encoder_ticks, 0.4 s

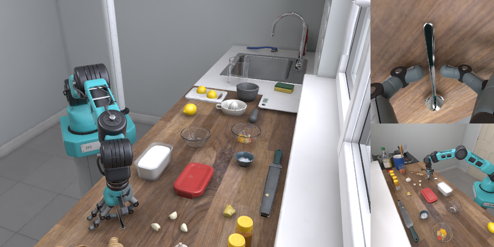R joints -2 60 56 8 69 83, 643 4 5, -8 -6 -100, 2 -100 5, 17, tips 0 -17 108, 19 82 112, 0 15 109, -19 80 114. Camera 1345 -89 674, -81 35 -47, 40 92 -1
2020,2728,2685,2144,2831,2997,17,0,-17,108,19,82,112,0,15,109,-19,80,114

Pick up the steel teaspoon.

2020,2733,2688,2141,2824,3000,17,0,-17,107,19,86,108,0,15,109,-19,85,110
